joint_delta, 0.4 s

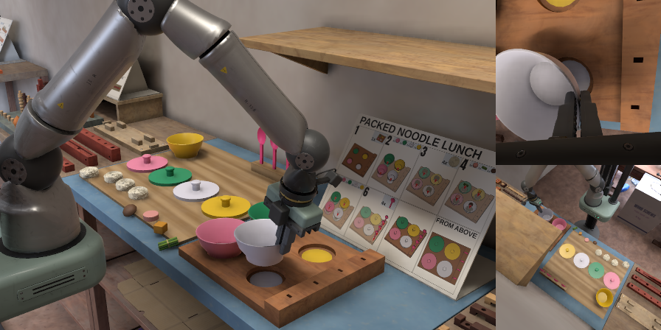R joints 49 37 6 104 10 52 -51, 406 -299 106, -1 28 -96, 0 -96 -28, 4. Torso joints 499. Base. Camera -239 -1023 650, 57 74 -36, 79 -62 -2

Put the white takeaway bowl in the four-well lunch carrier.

R514528496494497480481496 B500500500
